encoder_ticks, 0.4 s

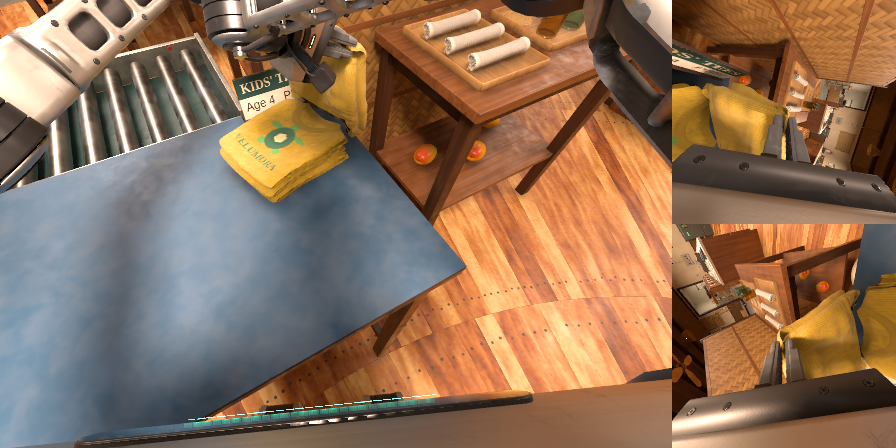R joints 105 -9 -124 63 -113 93 -142, 602 -65 227, 59 -64 -49, -21 46 -86, 7. L joints 75 15 -61 50 -93 42 53, 715 26 235, 59 -64 -49, 22 -46 86, 7. Torso joints 438. Base. Head -5 57. Camera 110 -6 478, 54 -5 -84, -9 -100 0
3242,1940,632,2763,757,3107,437,7,2900,2222,1350,2618,993,2524,2654,7,438,0,0,2048,1991,2697

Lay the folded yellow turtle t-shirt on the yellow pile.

3231,1927,646,2766,773,3112,443,7,2884,2269,1334,2683,975,2538,2704,7,438,0,0,2048,1991,2697
